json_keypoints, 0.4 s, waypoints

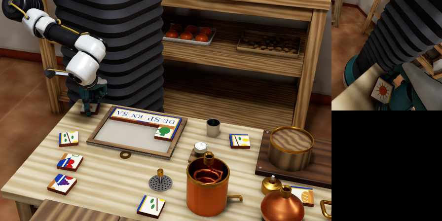R 196 -337 775, 0 0 -100, -57 82 0, 56, tips 15 12 124, 23 83 125, 7 83 125, -10 40 66, -22 39 60. Base. Camera 1154 -1146 1579, -52 65 -56, 78 62 0
{"arm": {"points": [195.8, -336.8, 894.8, 217.7, -367.9, 774.8, 173.8, -305.4, 774.9], "thumb": [15.3, 11.6, 124.2], "index": [23.5, 82.5, 125.4], "middle": [6.5, 83.4, 125.5], "ring": [-10.1, 40.3, 66.3], "little": [-21.7, 39.1, 59.8]}, "base": [0.0, 0.0, 0.000]}

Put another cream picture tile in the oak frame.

{"arm": {"points": [195.9, -336.1, 894.8, 212.0, -360.1, 774.9, 179.5, -313.3, 774.7], "thumb": [15.2, 21.5, 123.8], "index": [23.4, 76.8, 125.5], "middle": [6.5, 77.0, 125.1], "ring": [-10.1, 40.3, 63.8], "little": [-20.7, 39.1, 57.8]}, "base": [-0.4, -0.3, 0.000]}
